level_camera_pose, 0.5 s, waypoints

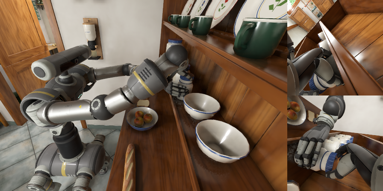R 203 241 562, 74 64 22, -29 0 96, 55, tips 13 6 105, 17 73 105, 3 73 105, -10 66 102, -23 67 92. L 208 320 563, 100 0 -7, 7 0 100, 64, tips 12 0 104, 17 -77 105, 3 -77 105, -11 -78 102, -24 -77 91. Camera 1559, 1 53 85, 100 -2 0
R551560391574564522471500596055t500500500i500500500m500500500r500500500l500500500 L552580391600500493507500600064t500500500i500500500m500500500r500500500l500500500

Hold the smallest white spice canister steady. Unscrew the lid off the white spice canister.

R545557390577564491511500599039t503539490i499476497m501488498 L552580391600500493507500600051t500498500i500501500l500499500
